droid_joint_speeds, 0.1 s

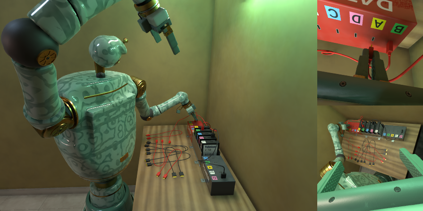R joints 149 23 -86 80 -66 94 -8, 366 21 691, 11 62 -78, 80 -52 -29, 110. L joints -9 32 59 98 72 -99 15, 288 687 134, 47 26 -84, -49 87 0, 8. Torso joints 334. Base. Camera 645 -542 700, -46 82 -34, 88 48 -2

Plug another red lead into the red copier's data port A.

[0.00, 0.00, 0.00, 0.00, 0.00, 0.00, 0.00, 0.00, 0.01, -0.04, -0.02, -0.05, -0.09, 0.09, -0.05, 1.00, 0.000, 0.000, 0.000, 0.00]
